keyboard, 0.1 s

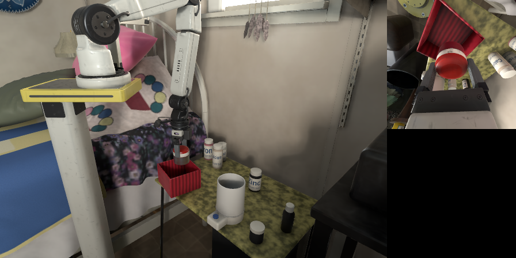R -55 413 801, 0 100 0, 33 0 94, 60. Camera 1138, -1 38 93, 100 2 0

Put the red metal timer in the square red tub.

> a1 f3 s1 x12
